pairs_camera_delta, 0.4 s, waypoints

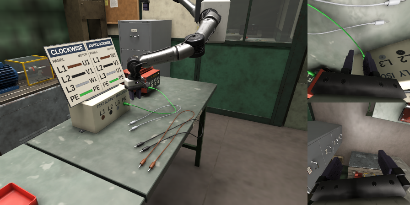R -69 -847 1741, 0 91 41, -12 41 -90, 94. L -100 -33 1035, -1 90 44, -86 22 -46, 28. Camera 1374, 0 -91 -41

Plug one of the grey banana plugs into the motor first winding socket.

R: position x=+0 y=+0 z=+0 rotation rx=+0.0 ry=+0.1 rz=+0.0 | L: position x=+17 y=+10 z=-6 rotation rx=-13.4 ry=+22.0 rz=+4.9
